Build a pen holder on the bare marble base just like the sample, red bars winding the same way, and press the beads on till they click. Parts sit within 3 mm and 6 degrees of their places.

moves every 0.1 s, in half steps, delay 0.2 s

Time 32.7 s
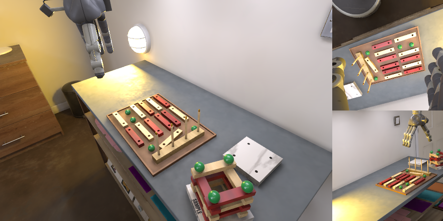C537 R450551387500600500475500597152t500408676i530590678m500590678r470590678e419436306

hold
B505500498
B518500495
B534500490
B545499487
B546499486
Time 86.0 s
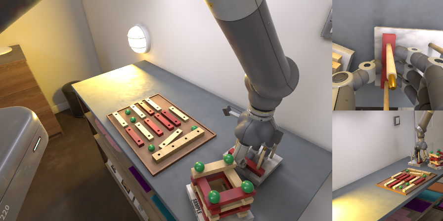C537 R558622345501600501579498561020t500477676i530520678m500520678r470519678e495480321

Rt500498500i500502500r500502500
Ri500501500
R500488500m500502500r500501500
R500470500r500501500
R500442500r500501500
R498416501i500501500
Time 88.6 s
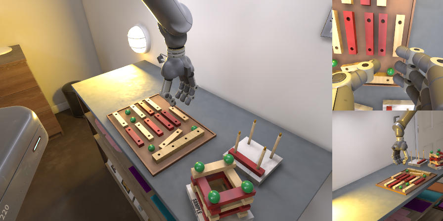C537 R505605408500600500581500559026t500475676i530523678m500523678r470523678e458470352

R431528580
R432528579
R443524567
R458518549
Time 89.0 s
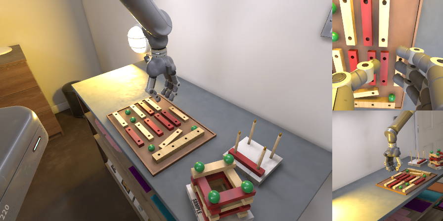C537 R489611426500600499581500558026t500475676i530523678m500523678r470523678e450479362

R476510528
R491504510
hold
R500498500
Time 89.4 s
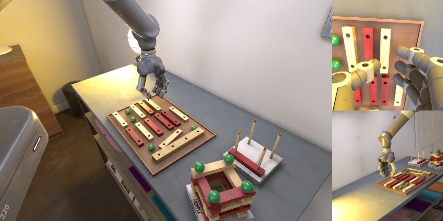C537 R481614436500600499581500558026t500475676i530523678m500523678r470523678e447484366

hold
hold
R502504499
R500518500
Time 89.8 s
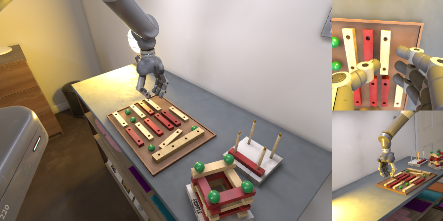C537 R481614436500600500581500558026t500475676i530523678m500523678r470523678e447484366

R498536501
R500546500
R502548499
R502536499
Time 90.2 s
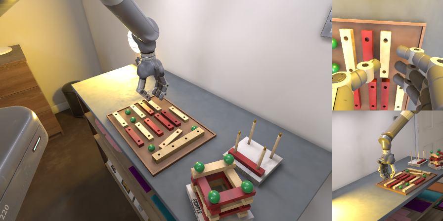C537 R481620436500600500581500558026t500475676i530523678m500523678r470523678e448489368

R500522500
hold
R500502500
hold
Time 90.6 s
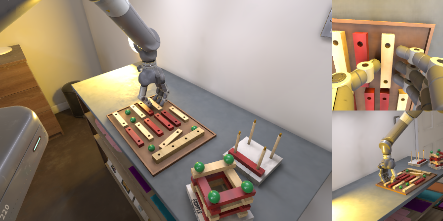C537 R481627436500600500581500558026t500475676i530523678m500523678r470523678e449492369

hold
Rt500505500i500496500m500494499r500495500
hold
Rt500505500i500496500m500494500r500495500
Rt500500499i500499500m500501500r500499500
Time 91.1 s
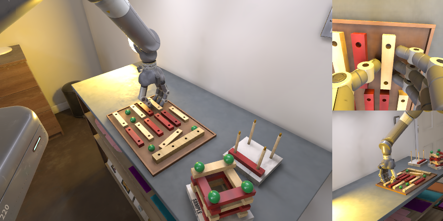C537 R481627436500600500581500558020t500477676i530521678m500520678r470520678e449492369

Rt500505498i500499499m500498499r500498499
Rt500509496i500497498m500496498r500496498
Rt500513496i500495498m500494498r500494498
hold
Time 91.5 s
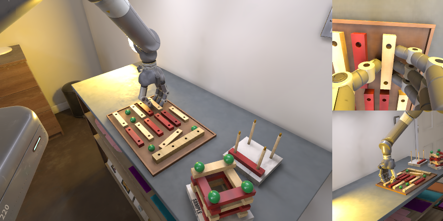C537 R481627436500600500581500558019t500478676i530520677m500520678r470519678e449492369

R499490498t500511496m500494498
R499474498i500494499
R507462495
R519456487499500503500
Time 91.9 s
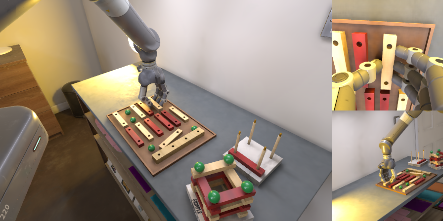C537 R481624436500600500581500558017t500479675i530520678m500520678r470519678e448490368

R539454471
R559452456497500503500
R574454444497500503500
R579460442498500505500
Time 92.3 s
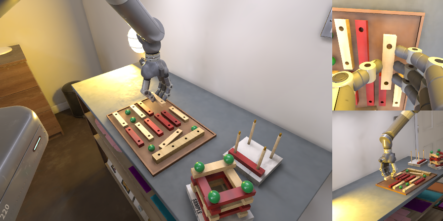C537 R489614430499600499581502558017t500479675i530520678m500520678r470519678e452483363

R581464442498498505500
R581468440495498504500
R581468440495500504500
R581470440497500503500
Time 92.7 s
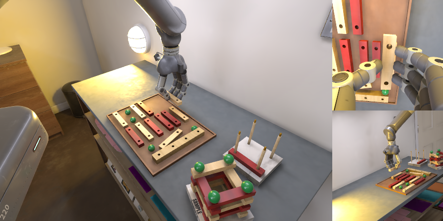C537 R507606417496600497580505559017t500479675i530520678m500520678r470519678e462478355

R584472438497500503500
R584474438497500503500
R582476439497500503500
R582476439497500503500
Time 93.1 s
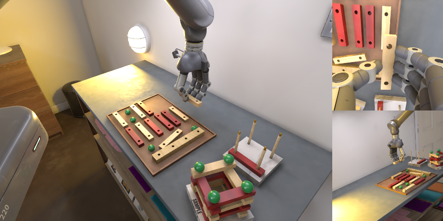C537 R525600403493600495580508559017t500479675i530520678m500520678r470519678e472477348

R584478438497498503500
R584480438498498505500
R584482437496500506500
R584482437
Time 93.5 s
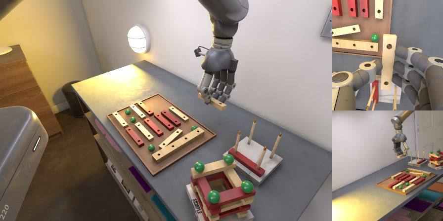C537 R543595390490599493579512560017t500479675i530520678m500520678r470519678e481479341

R584486438497500503500
R584488438497500503500
R582494439497498503500
R581500440497498503500t500509497i500494498
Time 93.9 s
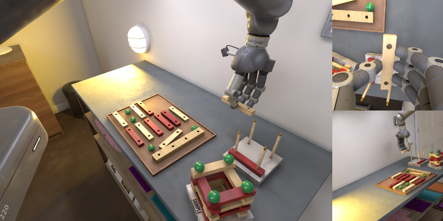C537 R562591376487599491579516559017t500479675i530520678m500520678r470519678e492488335

R567508449
R545518465498500501500
R522518484
R508510497
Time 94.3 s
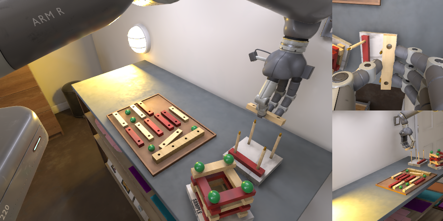C537 R576593365485598489578519559017t500479675i530520678m500520678r470519678e500502330

R502500499
hold
hold
hold
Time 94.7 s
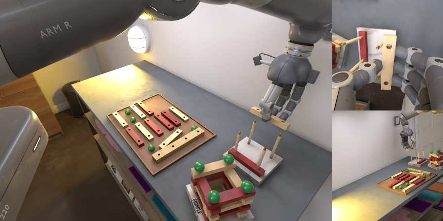C537 R577594364485598489578519560017t500479675i530520678m500520678r470519678e501504330

R495500487500498500500
R493500473
R490500472
R490500478
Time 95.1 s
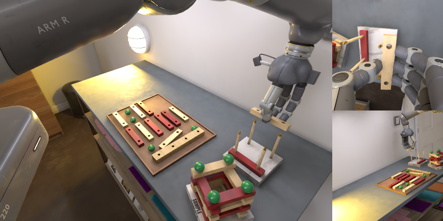C537 R576594362485598489578519560018t500479675i530520678m500520678r470519678e500500329

R493502487500498500500
R495504493
R497508497
R500510500
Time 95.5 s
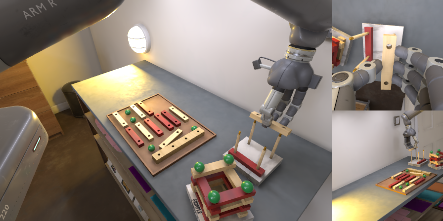C537 R575595358485598489577519561018t500479675i530520678m500520678r470519678e500495327

R503512501
R505512502
R505512502
R503512501501500497500
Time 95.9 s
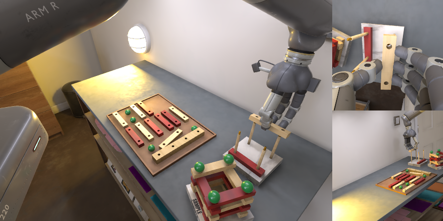C537 R575597359485598489577519561018t500479675i530520678m500520678r470519678e500497328

R496510495507500491500
R489504493513500483500e473420488
R489500493513500483500e473428490
R493500498
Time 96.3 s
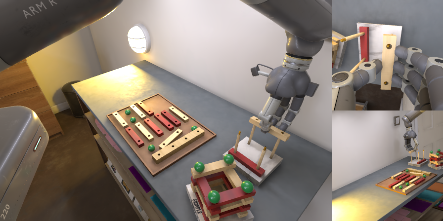C537 R575600358492599494578510562018t500479676i530520678m500519678r470519678e498490326

hold
hold
R499498498
hold
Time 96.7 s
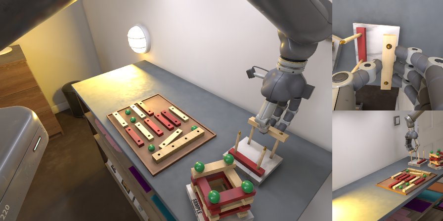C537 R574600358495600496578506562018t500479676i530520678m500519678r470519678e496486326

hold
R499500498
R499498498
hold
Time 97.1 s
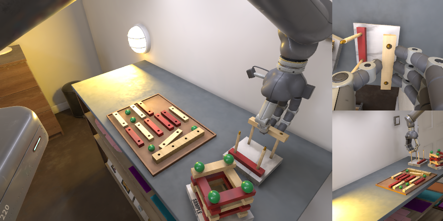C537 R574600358495600496578506562018t500479676i530520678m500519678r470519678e496486326

hold
hold
R497508499506500492500
R495518498512500485500
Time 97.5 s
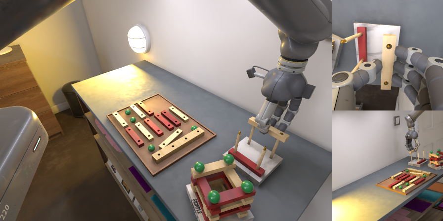C537 R574599358495600496578506562018t500479676i530520678m500519678r470519678e496485326

R495524498
R499532498503500497500
R502548499
R500558500
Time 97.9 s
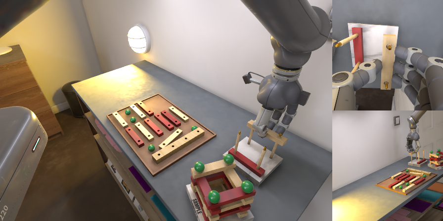C537 R574605357502600502578497562018t500479676i530520678m500519678r470519678e495483324

R500562500500500500500
R500558500498500501500
R500546500
R500530500
